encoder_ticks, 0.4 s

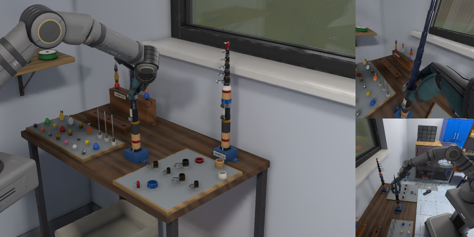R joints 35 46 7 76 53 50 -51, 593 -135 222, 0 54 -84, 100 -1 0, 14, tips 13 20 105, 13 57 105, 6 38 54. Torso joints 564. Base. Camera -677 -905 748, 83 41 -38, 43 -90 -2
2444,2568,2130,2907,2648,2619,1466,14,13,20,105,13,57,105,6,38,54,564,0,0,2048

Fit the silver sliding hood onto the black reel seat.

2445,2581,2131,2901,2649,2615,1460,0,14,29,103,13,50,104,6,38,54,564,0,0,2048
